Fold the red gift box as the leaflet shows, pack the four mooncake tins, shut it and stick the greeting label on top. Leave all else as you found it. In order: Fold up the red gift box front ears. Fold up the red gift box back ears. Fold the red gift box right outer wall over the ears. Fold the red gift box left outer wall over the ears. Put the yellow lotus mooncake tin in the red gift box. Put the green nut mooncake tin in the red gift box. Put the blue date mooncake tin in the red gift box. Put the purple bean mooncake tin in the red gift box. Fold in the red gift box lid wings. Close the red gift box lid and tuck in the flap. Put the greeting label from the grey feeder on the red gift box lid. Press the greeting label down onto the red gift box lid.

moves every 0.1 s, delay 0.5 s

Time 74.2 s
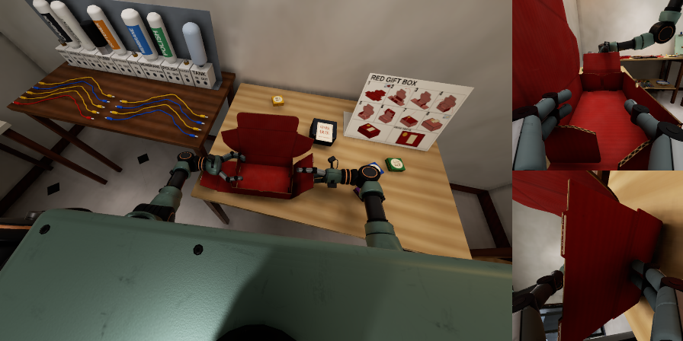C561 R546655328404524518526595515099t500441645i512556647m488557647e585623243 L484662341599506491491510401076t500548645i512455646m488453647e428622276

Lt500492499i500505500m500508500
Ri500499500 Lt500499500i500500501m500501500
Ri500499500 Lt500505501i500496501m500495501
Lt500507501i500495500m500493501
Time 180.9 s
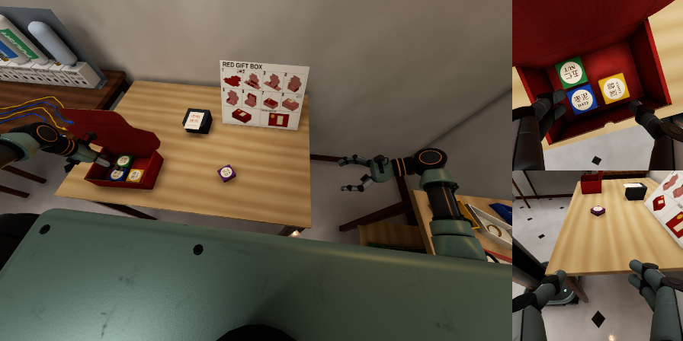C561 R585645323420559512514499599090t500446646i512553647m488553647e614607238 L354652340510598518583501445091t500555646i512447647m488447647e364562259

L532499500504531501500
L532499499504530500500
L533499499505530500500
L532499500505531500500
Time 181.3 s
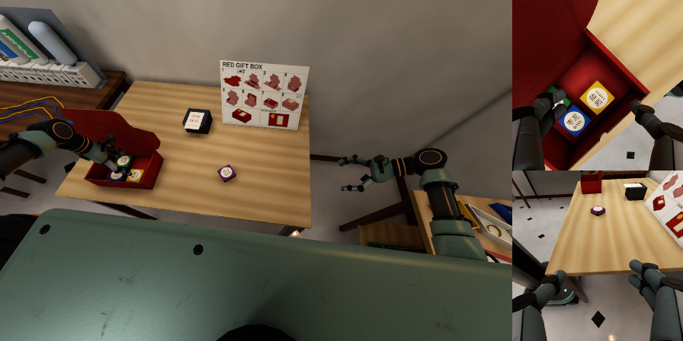C561 R585645323420559512514499599090t500446646i512553647m488553647e614607238 L367652340516598512549502413091t500555645i512447647m488447647e366570258

L532499500505531500500
L532499500506530499500
L532499500506530499500
L533499499506531500500
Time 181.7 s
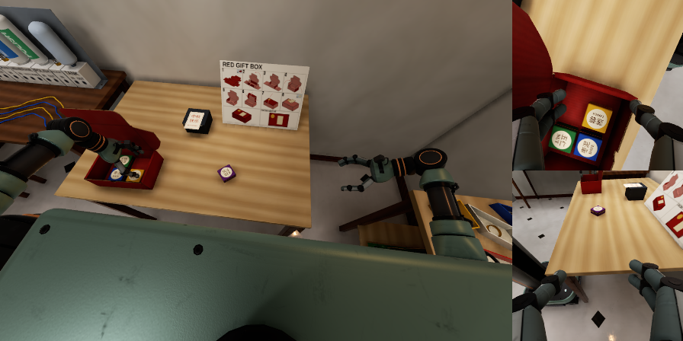C561 R585645323420559512514499599090t500446646i512553647m488553647e614607238 L379652340519598509512507401091t500555645i512447647m488447647e367575258

L533500500507531501500
L532501500508530501500
L533502500509530501500
L533502500510529501500
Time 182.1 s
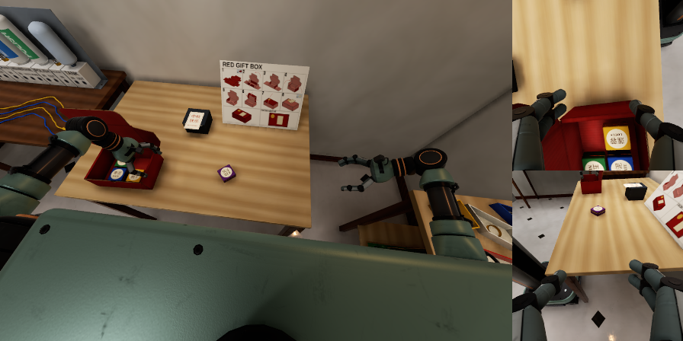C561 R585645323420559512514499599090t500446646i512553647m488553647e614607238 L393652341523597507467515407091t500555645i512447647m488447647e371583258

L534503499510530501500
L533503499510530501500
L533503499510530501500
L534503500510529501500
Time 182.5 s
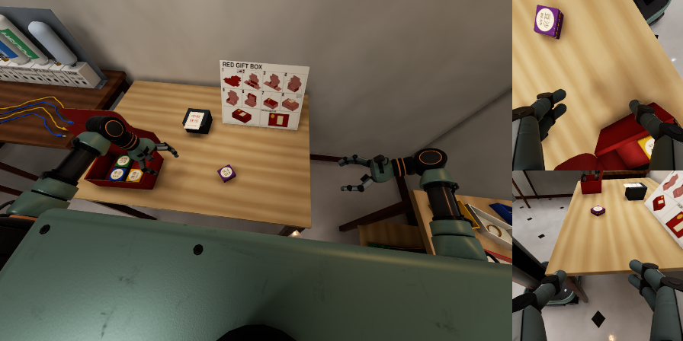C561 R585645323420559512514499599090t500446646i512553647m488553647e614607238 L407652341525597506429523433091t500555645i512447647m488447647e378594259

L534503500510529502500
L534502500510529502500
L535503500511530503500
L535503500512529503500
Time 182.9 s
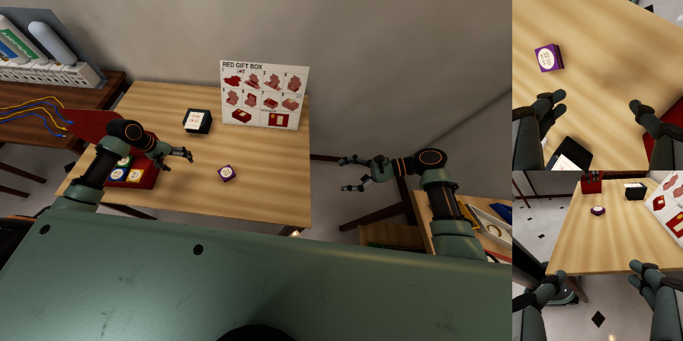C561 R585645323420559512514499599090t500446646i512553647m488553647e613607238 L423654341527596509406529480091t500555645i512447647m488447647e389607259

L536503499513529503500
L536503499513528503500
L535503499512528503500
L535503499512528504500
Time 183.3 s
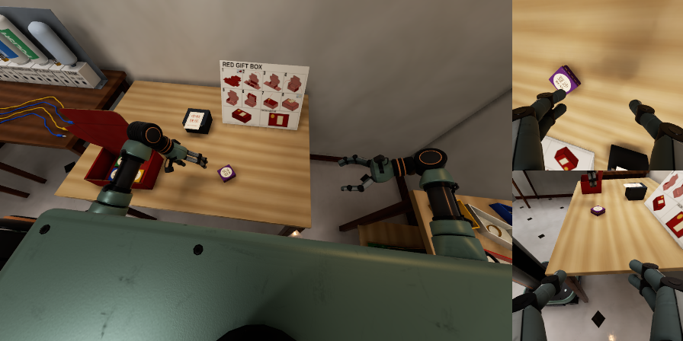C561 R585645323420559512514499599090t500446646i512553647m488553647e613607238 L438656342529595511407526525091t500555645i512447647m488447647e404617260

L534503500512527503500
L521502499508517502500
L507500499
hold
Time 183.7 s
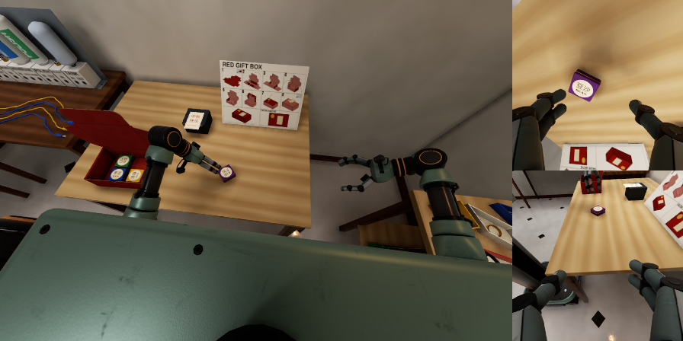C561 R585645323420559512514499599090t500446646i512553647m488553647e613607238 L452657342530594515422515561091t500555645i512447647m488447647e418623258

hold
hold
hold
L499500500
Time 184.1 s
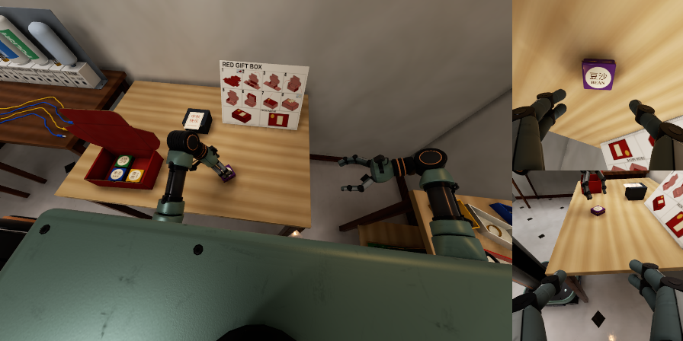C561 R584646323420559512514499599090t500446646i512553647m488553647e613607238 L465658342532593519449500586091t500555645i512447647m488447647e434627255

hold
L498500499
hold
hold
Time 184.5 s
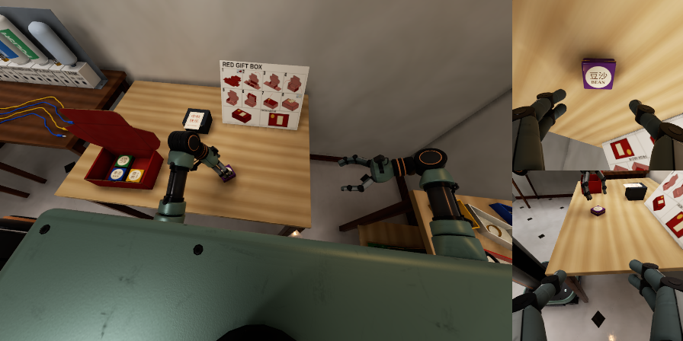C561 R585645323420559512514499599090t500446646i512553647m488553647e613607238 L465658342532593519448500586091t500555645i512447647m488447647e435627255

hold
L500512499t500493500i500505500m500505500
L500526498500499500500
L500532497500498500500t500495500i500505500m500505500
